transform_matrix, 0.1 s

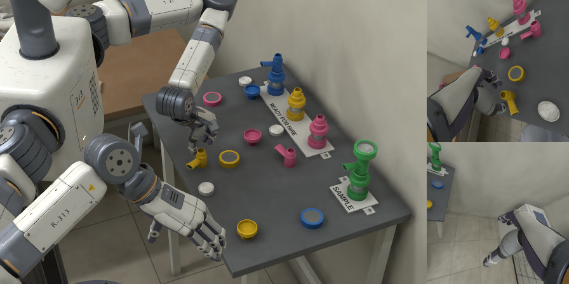R 400 -330 319, 0 0 -100, 100 0 0, 96, tips 15 -12 123, 21 106 124, 4 106 125, -13 107 122, -28 104 102. L 339 201 71, -10 1 -100, -46 -88 4, 42, tips 15 -18 124, 24 -76 125, 6 -75 126, -10 -40 66, -22 -39 59. Base. Camera 561 -1046 1186, -11 74 -66, 99 14 -1
right matrix: 0.000 1.000 0.000 0.400 1.000 0.000 0.001 -0.330 0.001 0.000 -1.000 0.319; gripper: 0.096; thumb: 0.015 -0.012 0.123; index: 0.021 0.106 0.124; middle: 0.004 0.106 0.125; ring: -0.013 0.107 0.122; little: -0.028 0.104 0.102
left matrix: 0.880 -0.464 -0.097 0.339 -0.466 -0.885 0.006 0.201 -0.089 0.040 -0.995 0.071; gripper: 0.042; thumb: 0.015 -0.018 0.124; index: 0.024 -0.076 0.125; middle: 0.006 -0.075 0.126; ring: -0.010 -0.040 0.066; little: -0.022 -0.039 0.059
base: 0.000 0.000 0.000

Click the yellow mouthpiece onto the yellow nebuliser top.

right matrix: 0.000 1.000 0.000 0.400 1.000 0.000 0.000 -0.330 0.000 0.000 -1.000 0.319
left matrix: 0.880 -0.464 -0.097 0.339 -0.466 -0.885 0.005 0.201 -0.088 0.041 -0.995 0.068; gripper: 0.040; thumb: 0.015 -0.021 0.124; index: 0.024 -0.073 0.125; middle: 0.006 -0.072 0.126; ring: -0.010 -0.041 0.065; little: -0.021 -0.040 0.060
